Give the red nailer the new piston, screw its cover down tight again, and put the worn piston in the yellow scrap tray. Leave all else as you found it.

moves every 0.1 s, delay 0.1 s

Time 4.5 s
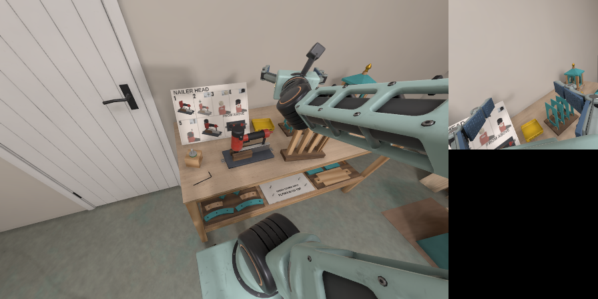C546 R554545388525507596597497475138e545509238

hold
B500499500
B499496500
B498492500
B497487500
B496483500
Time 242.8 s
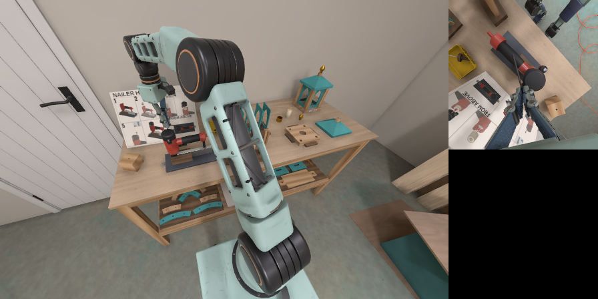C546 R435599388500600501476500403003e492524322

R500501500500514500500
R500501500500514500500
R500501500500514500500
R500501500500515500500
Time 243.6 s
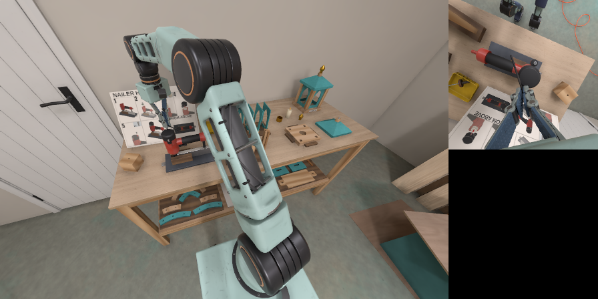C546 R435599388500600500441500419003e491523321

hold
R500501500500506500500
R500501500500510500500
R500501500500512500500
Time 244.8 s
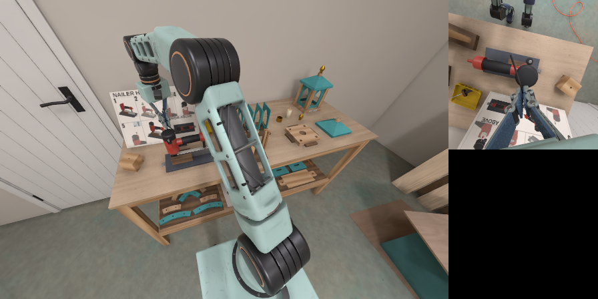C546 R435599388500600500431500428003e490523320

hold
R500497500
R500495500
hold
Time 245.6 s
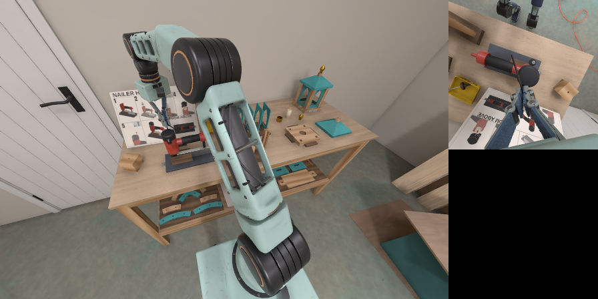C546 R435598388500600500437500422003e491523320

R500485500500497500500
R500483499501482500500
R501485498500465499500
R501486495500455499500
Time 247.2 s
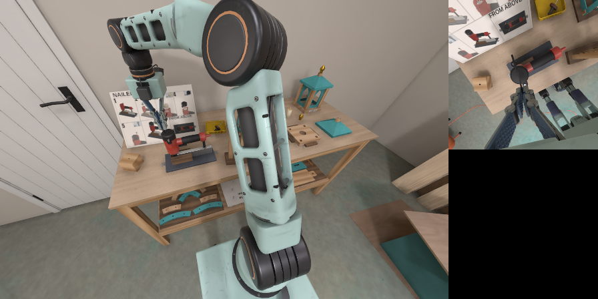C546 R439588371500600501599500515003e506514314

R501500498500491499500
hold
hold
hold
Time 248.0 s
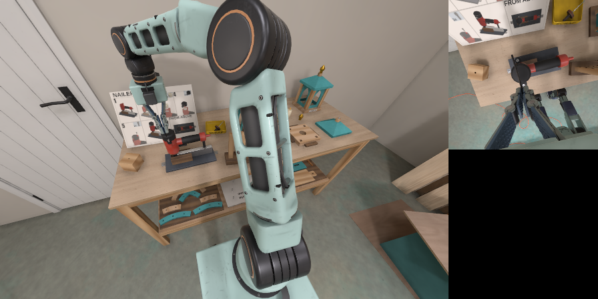C546 R440593370500600500595500531003e507514314

R500510502
hold
R500500500
hold
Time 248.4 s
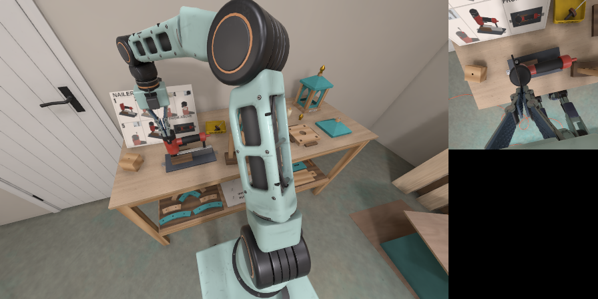C546 R440596371500600500595500531003e507515316

R500501500499500500500
hold
R500501500
R500502500
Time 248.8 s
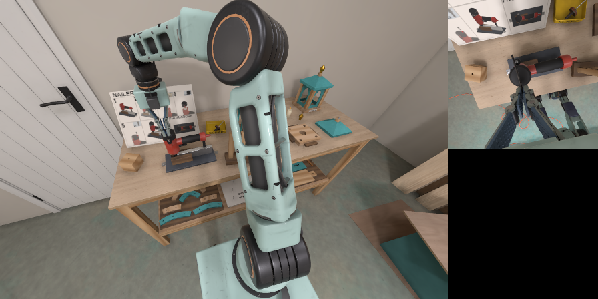C546 R440597371500600500595501531003e507515316

R501502500
R501502500
R500502500
R500500500
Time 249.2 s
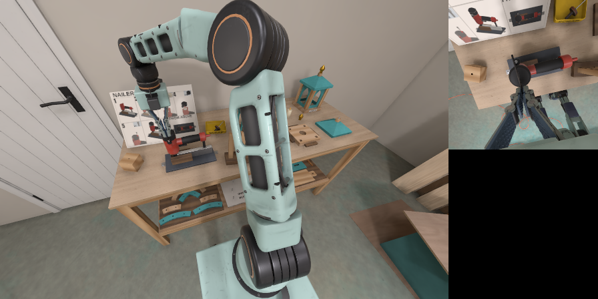C546 R440597371499600500595501531003e507515316

hold
hold
hold
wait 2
R498501500500507500500
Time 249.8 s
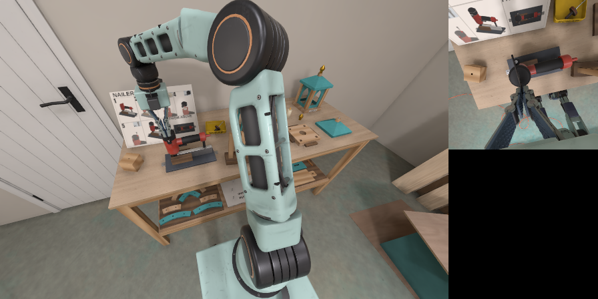C546 R440597371500600500595500531003e507515316

R497501501500514500500
R498502500500517500500
R498501499500517500500
R499501498500517500500
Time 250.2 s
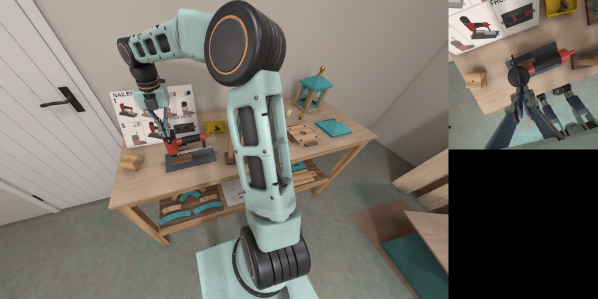C546 R439597371500600500599500514003e506515316

R500501498500517501500
R501501499500517501500
R501501499499517500500
R500501501499517500500
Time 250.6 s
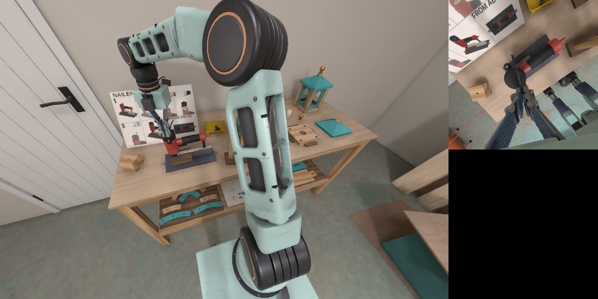C546 R440597371499600500600501492003e505514314

R500501501500517500500
R499501501500517500500
R498501500500517500500
R498501498500517500500
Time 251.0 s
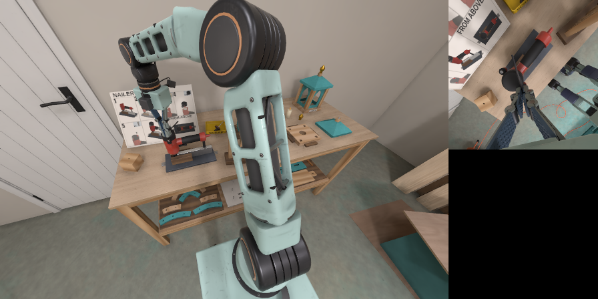C546 R440598371500600500593500463003e504514314

R499501497500517500500
R500501497500517501500
R501501498500516501500
R500501498499517500500
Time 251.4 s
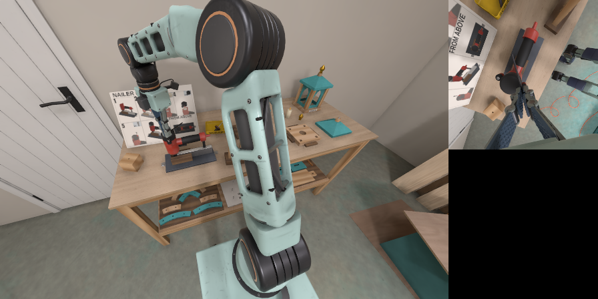C546 R440598371500600500580501440003e504513312

R499501499499517499500
R499501499499517500500
R499501499499517500500
R499501499499517500500
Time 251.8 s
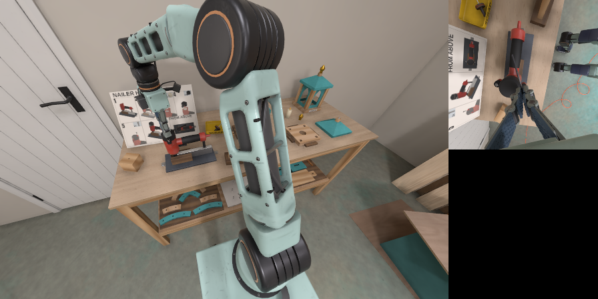C546 R441597371500600500562500421003e503513311

R499501499500517500500
R499501499500516501500
R499501499500516501500
R499501499500517500500
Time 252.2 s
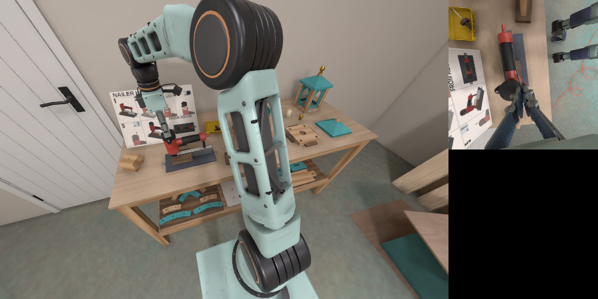C546 R441598371500600500539500408003e502513310

R499501499500516500500
R499502499499510500500
R499503499
hold
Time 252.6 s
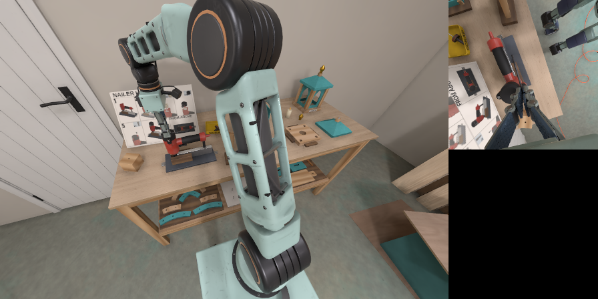C546 R441598371500600500518500402003e501512309

hold
R499503499500523500500
R499503498500548500500
R499502498500556500500
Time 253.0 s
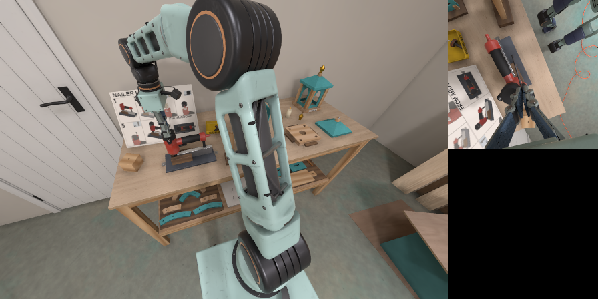C546 R441598370500600500503500400003e501512308

R499501498499557501500
R498501498499556501500
R498501498499556500500
R498501499499556500500
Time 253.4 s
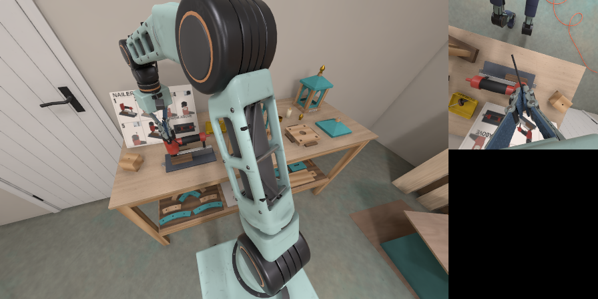C546 R441598370499600500433499425003e498512306

R497501499499558500500
R497501499500557500500
R497501500500558500500
R497501500499557500500
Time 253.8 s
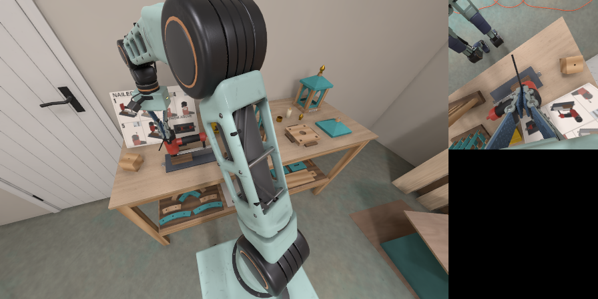C546 R440598369500600500401500513003e495512303

R498501501499557501500
R498501501500556501500
R498501501500557500500
R498501502499557500500
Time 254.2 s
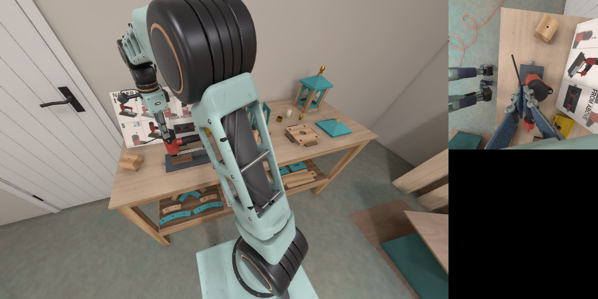C546 R439598370499600500447500585003e492512302

R499501502500553500500
R499501501500533500500
R499500500500512500500
hold
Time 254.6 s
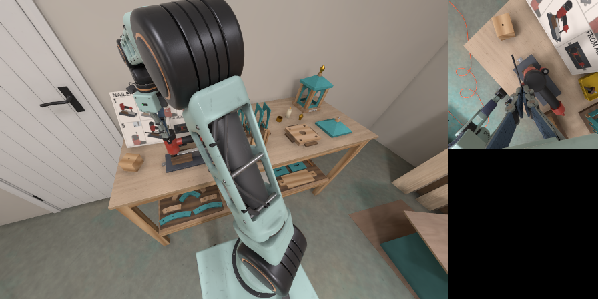C546 R439598371500600500512500599003e489513300

hold
R499500500500502501500
R499500500500505501500
R499498500500504501500
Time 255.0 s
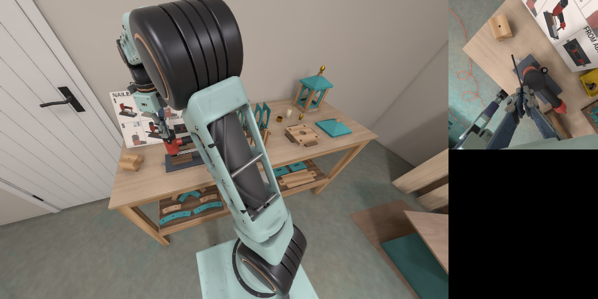C546 R439598371500600500518500598003e489513300

R499496500
R499494500
R499494499500496500500
R500497499500475500500
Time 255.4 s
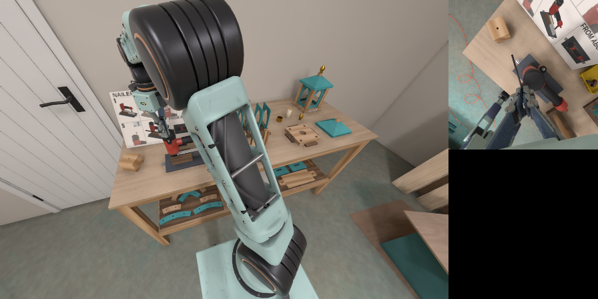C546 R439597370499600499523501597003e489513300

R500500499500453500500
R501500499501443500500
R501500498501443500500
R502500498500443500500
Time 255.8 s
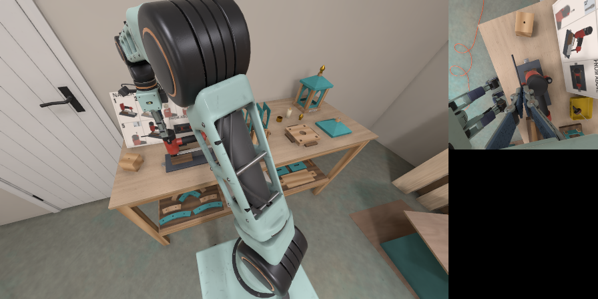C546 R439597370500600500465500594003e492512301

R502501499500442500500
R501500500500442500500
R501500499500443500500
R502500500500442500500
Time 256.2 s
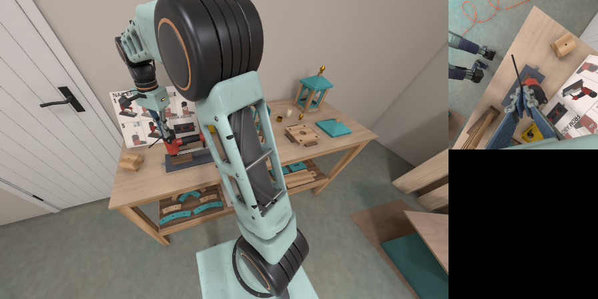C546 R439597369500600500406500533003e495512303

R502500501500443500500
R502500501500442500500
R502500501500443500500
R502500501500442500500
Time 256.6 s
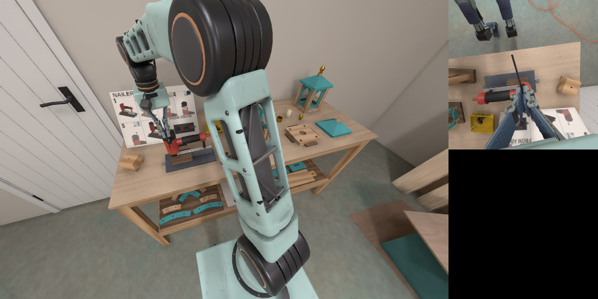C546 R440597369500600500414500448003e498512305

R501500502500443500500
R500500502500442500500
R500501502500442500500
R500501502500442500500
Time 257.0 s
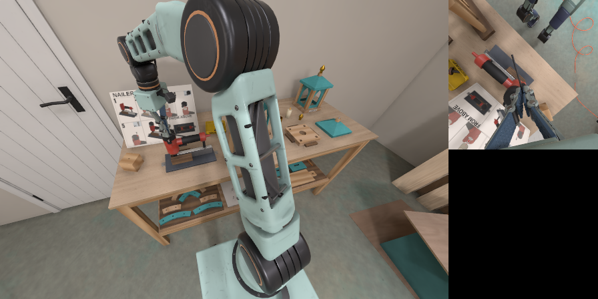C546 R441597370500600500486500401003e500512308

R499500502500441501500
R499500501500443501500
R499500501501442500500
R498501501501442500500
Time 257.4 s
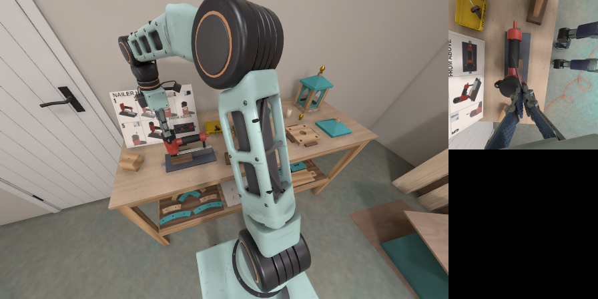C546 R440597371499600499567500426003e503513311

R498501501500442500500
R498500500500442500500
R498500500500447501500
R499500500500467500500
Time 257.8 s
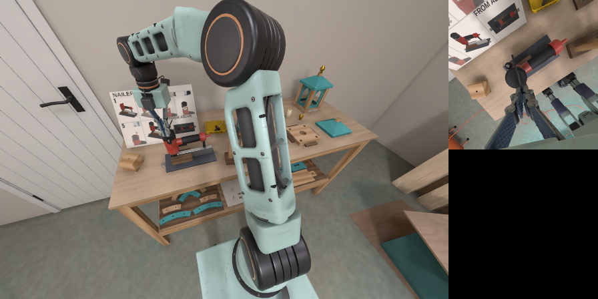C546 R440597371500600500600500506003e505515315

R500500500500489500500
hold
hold
R501502501
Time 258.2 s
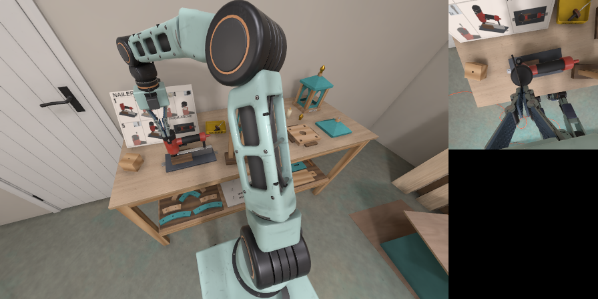C546 R439597371500600499594501535003e506515316

R501503502
R500502501
R499501500
R500501499
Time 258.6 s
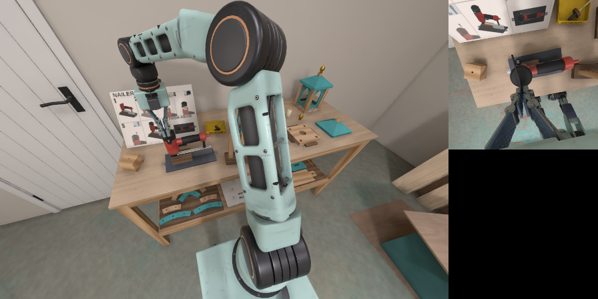C546 R439598371499600499594501535003e506515317

hold
R501501499
R501501500
R501501501
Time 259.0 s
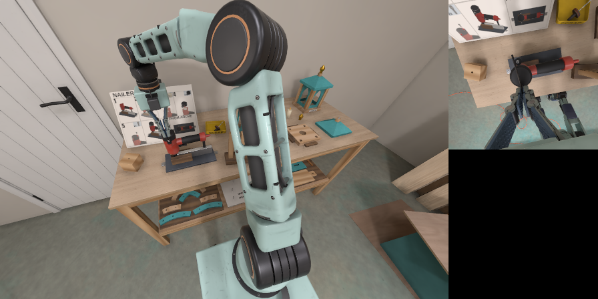C546 R440598371499600500594501535003e507515316

R500501502
R500502501
R499502500
hold
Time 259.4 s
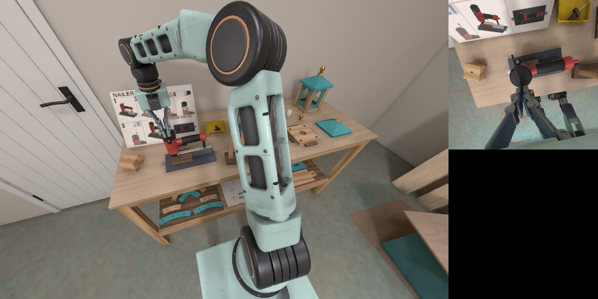C546 R440598372499600499594501535003e507515317

hold
hold
R500501500500524500500
R501501500500548500500
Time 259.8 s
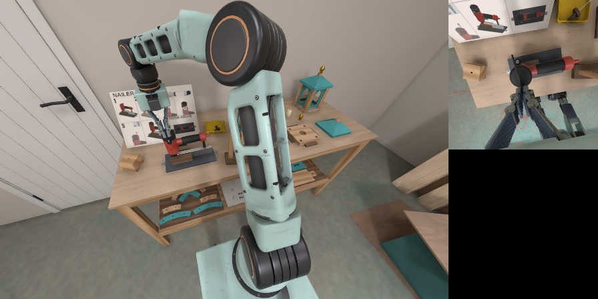C546 R440598371500600499595501530003e506515317

R501501499500558500500
R501501499500557500500
R501501499500557499500
R501501498499558499500
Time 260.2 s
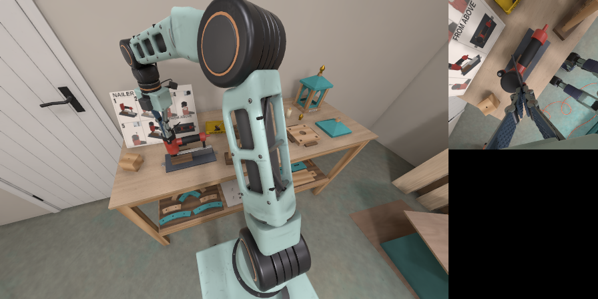C546 R440598371499600500585501448003e504514312

R501501498499558500500
R501501498500557500500
R500501498500557499500
R500501498499557500500
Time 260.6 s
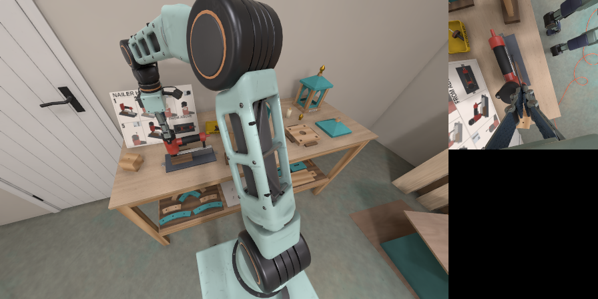C546 R441598371499600500524500403003e501512309

R499501498499557500500
R499501497499558500500
R498501498499558500500
R498501498499558500500
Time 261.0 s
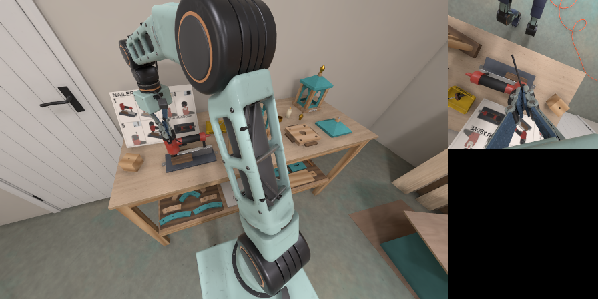C546 R441598370499600500432500427003e499512306

R498501498499557500500
R498501499500557500500
R497501499499557500500
R497501500499558500500
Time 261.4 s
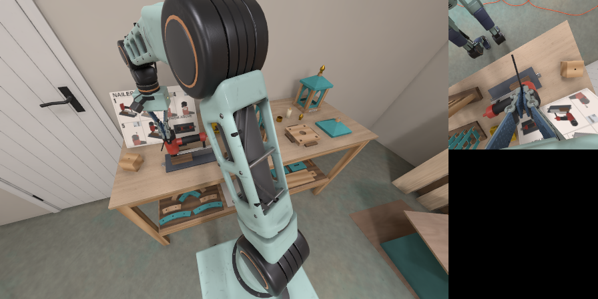C546 R440598369500600500400500505003e496512303

R498501500499558500500
R498501500500558500500
R498501501500558500500
R498501501500557500500
